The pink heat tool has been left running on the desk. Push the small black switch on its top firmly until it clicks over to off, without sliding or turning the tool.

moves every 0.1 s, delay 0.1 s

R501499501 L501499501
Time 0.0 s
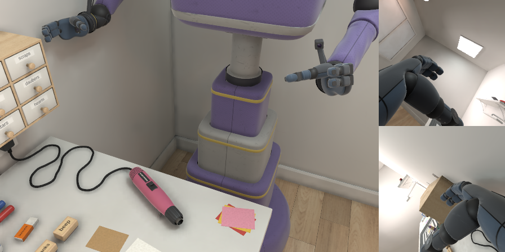C536 R415583474529492405405512471082t517489604i526592607m507592607e456550577 L556573389412489454454543578082t517511604i526408607m507408607e624567481

R501500501 L501500501
R501504501e498504500 L501504501e500505499
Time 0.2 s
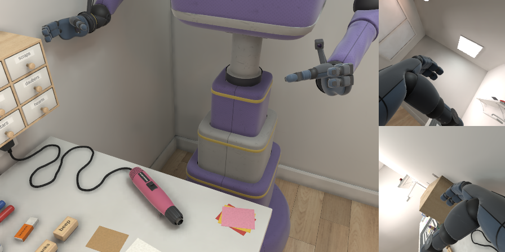C536 R415583474529492405405512471082t517489604i526592607m507592607e456550577 L556573389412489454454543578082t517511604i526408607m507408607e624567481

R501509500e496509500 L501509500e501511499
R500514500e496514500 L501515500e501517499
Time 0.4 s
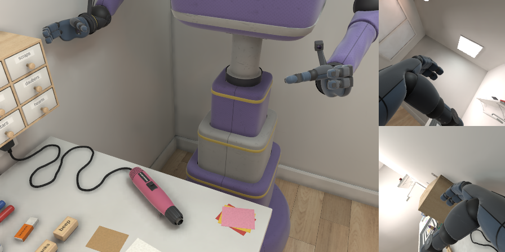C536 R415585474529492405405512471082t517489604i526592607m507592607e456551577 L556575389412489454454543578082t517511604i526408607m507408607e624568481

R501518500e496517500 L500518500e500519499
R501523501e497519499 L500523501e500521498
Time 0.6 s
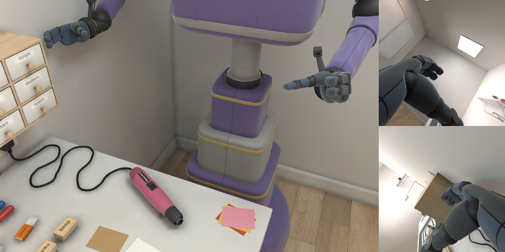C536 R415588474529492405405512471082t517489604i526592607m507592607e455554577 L556578389412489454454543578082t517511604i526408607m507408607e624571481

R501525501e497521498 L501526501e500521498
R501522500e497520499 L501523501e500521499
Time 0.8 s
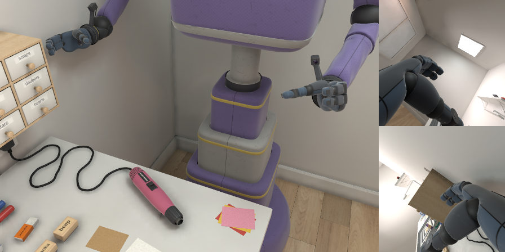C536 R415594474529492404405512471082t517489604i526592607m507592607e454558577 L556584389412489454454543578082t517511604i526408607m507408607e624576480

R501521500e498520499 L501521501e500521499
R501521501e498520499 L501521501e500521499
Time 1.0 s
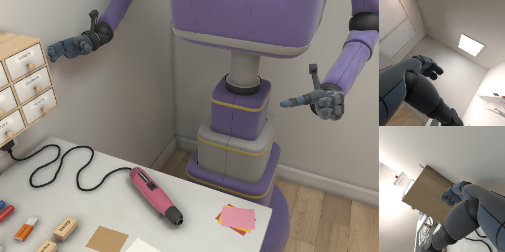C536 R415599474529492404405512471082t517489604i526592607m507592607e454562577 L556589389412489454454543578082t517511604i526408607m507408607e624580480

R501519501e498519500 L501520500e501521500
R501519501e498519501 L501519500e501521500
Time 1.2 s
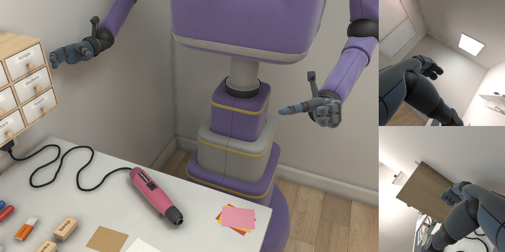C536 R415604474529492405405512471082t517489604i526592607m507592607e453567576 L556594389412489454454543578082t517511604i526408607m507408607e624585480

R501520501e499520500 L501520501e501521500
R501521501e498520499 L501521501e500521500
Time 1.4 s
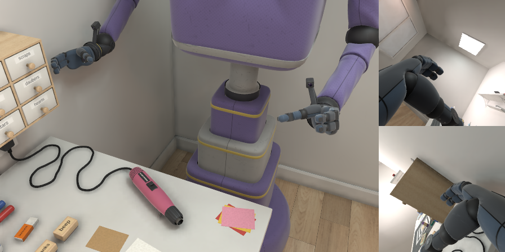C536 R415609474529492404405512471082t517489604i526592607m507592607e453571576 L556598389412489454454543578082t517511604i526408607m507408607e624589479

R501519500e498519500 L501520501e500521500
R500519500e498519500 L501520501e501521500
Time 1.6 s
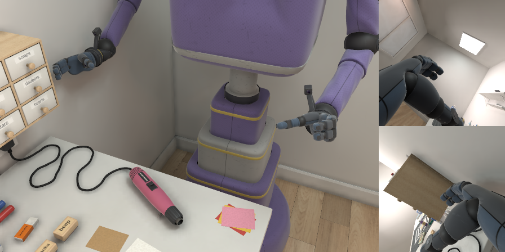C536 R415613474529492404405512471082t517489604i526592607m507592607e453575576 L556603389412489454454543578082t517511604i526408607m507408607e624594479

R500520501e499520500 L501520501e501521499
R501520501e499519499 L501520500e501521499
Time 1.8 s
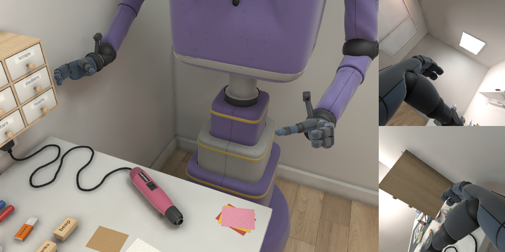C536 R415617474529492404405512471082t517489604i526592607m507592607e452579576 L556607389412489454454543578082t517511604i526408607m507408607e624598479

R501520501e498519499 L501520500e500521499
R501520501e498519499 L501520501e500521499
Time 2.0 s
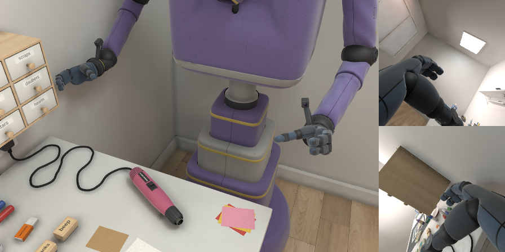C536 R415622474528492404405512471082t517489604i526592607m507592607e452584576 L556612389412489454454543578082t517511604i526408607m507408607e625603479

R501519501e498518500 L501519501e501520500
R501518500e498518500 L501519501e501520500
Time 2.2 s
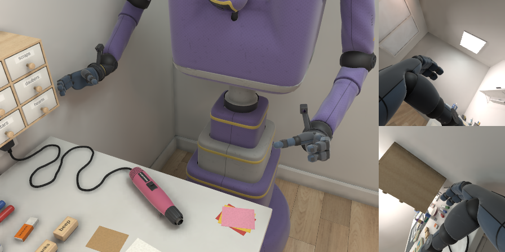C536 R415627474529492404405512471082t517489604i526592607m507592607e452588576 L556617389412489454454543578082t517511604i526408607m507408607e625607479

R501519500e498519499 L501520501e501520499
R501519501e498518499 L501520501e501520499
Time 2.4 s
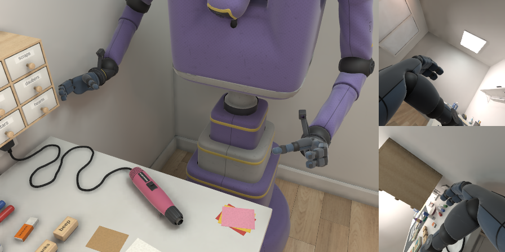C536 R415631474528492404405512471082t517489604i526592607m507592607e451592576 L556621389412489454454543578082t517511604i526408607m507408607e625612479

R501518501e498517500 L500518501e501520500
R500514501e498516501 L500513501e501520501
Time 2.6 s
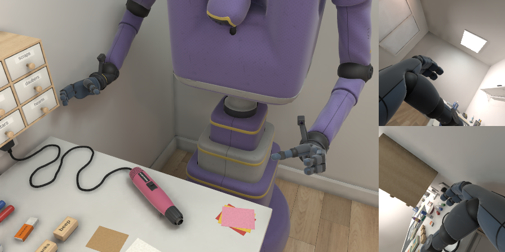C536 R415635474528492404405512471082t517489604i526592607m507592607e451596576 L556625389412489454454543578082t517511604i526408607m507408607e625616479

R500509501e498512502 L501509500e502515501
Re498505501
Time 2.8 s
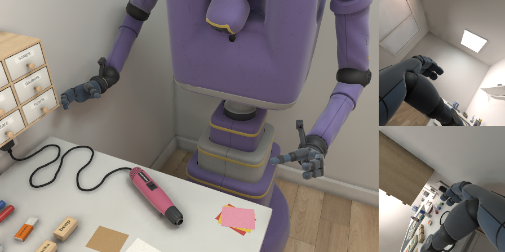C536 R415639474528492404405512471082t517489604i526592607m507592607e450599576 L556629389412489454454543578082t517511604i526408607m507408607e625620479

hold
hold
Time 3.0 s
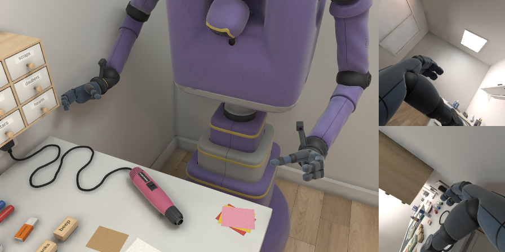C536 R415639474528492404405512471082t517489604i526592607m507592607e450601576 L556629389412489454454543578082t517511604i526408607m507408607e626622479

R500500501
hold
hold
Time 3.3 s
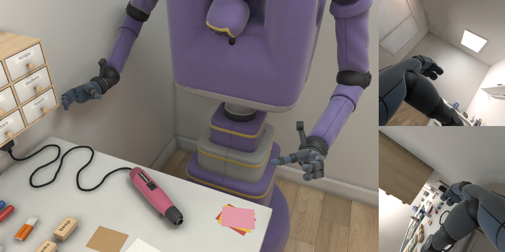C536 R416639474528492404405512471082t517489604i526592607m507592607e450600576 L556629389412489454454543578082t517511604i526408607m507408607e626622479

Lt512493502i500496499m500496499
Lt538470499i500487496m500487496
Lt551444485i500477491m500477491
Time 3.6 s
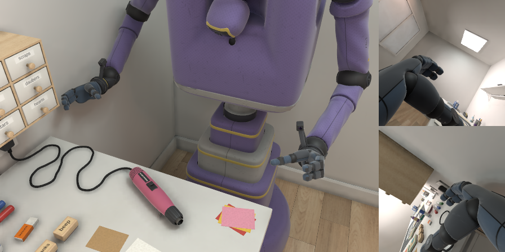C536 R416639474528492404405512471082t517489604i526592607m507592607e450600576 L556629389412489454454543578082t519510605i526408606m507408606e626622479

Lt537425467i500470482m500470482
Lt503427460i500475483m500475483
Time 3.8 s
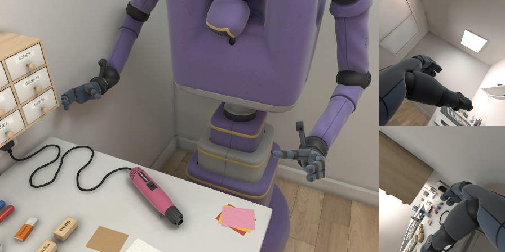C536 R416639474528492404405512471082t517489604i526592607m507592607e450600576 L556629389412489454454543578080t541496606i526400605m507400605e626622479

Lt485451472i500486489m500486489
Lt486478487i500494494m500494494
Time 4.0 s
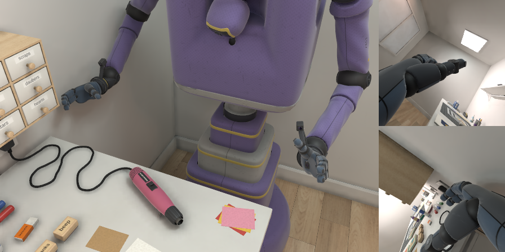C536 R416639474528492404405512471082t517489604i526592607m507592607e450600576 L556629389412489454454543578045t572438577i526377591m507377591e626622479

Lt489492497i500504504m500504504
Lt493498501i500527520m500527520
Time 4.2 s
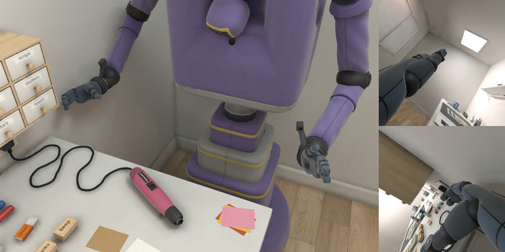C536 R416639474528492404405512471082t517489604i526592607m507592607e450600576 L556629389412489454454543578029t559416565i526372587m507372587e626622479

Lt493500503i500557526m500557526
Lt491501502i500575516m500575516
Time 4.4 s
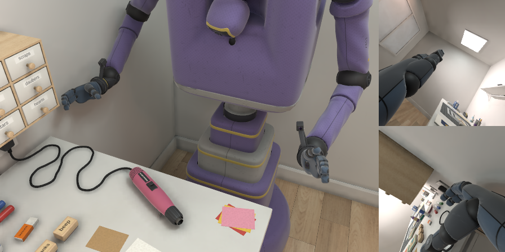C536 R416639474528492404405512471082t517489604i526592607m507592607e450600576 L556629389412489454454543578020t555414565i526379594m507379594e626622479

Lt495502501i500561502m500561502
Lt496501500
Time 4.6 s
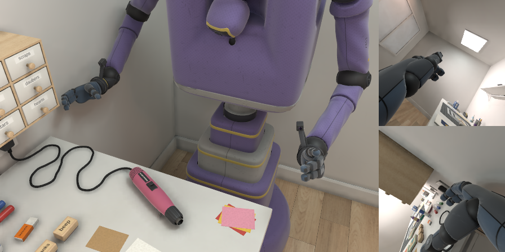C536 R415639474528492404405512471082t517489604i526592607m507592607e450600576 L556629389412489454454543578000t550415567i526423613m507423613e626622479

Lt498500499
Lt498500500i500506497m500506497
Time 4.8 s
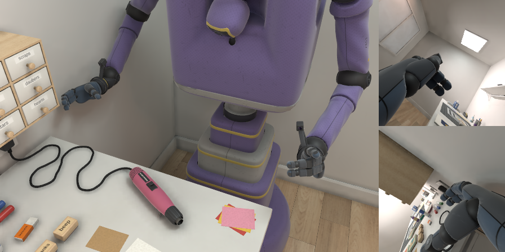C536 R415639474528492404405512471082t517489604i526592607m507592607e450600576 L556629389412489454454543578000t547416567i526454609m507454609e626622479

Lt498500500
L492497503500501498500i500502499m500502499
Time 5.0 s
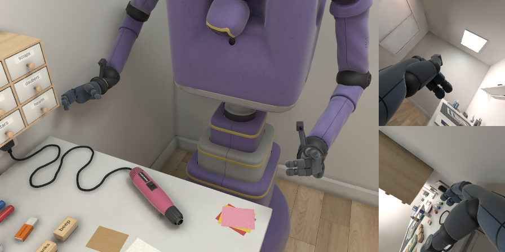C536 R415639474528492404405512471082t517489604i526592607m507592607e450600576 L556629389412489454454543578000t545415567i526458608m507458608e626622479

L481496505499503494500
L469494507499505491500
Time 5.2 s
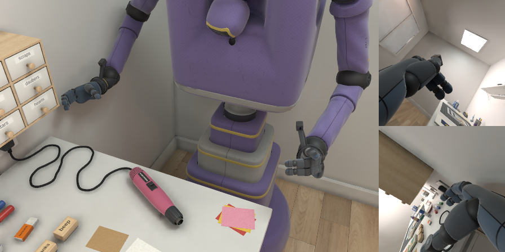C536 R415639474528492404405512471082t517489604i526592607m507592607e450600576 L555629389411490455455543578000t544416567i526459607m507459607e625622479

L460493509499506488500
L453491510498507486500
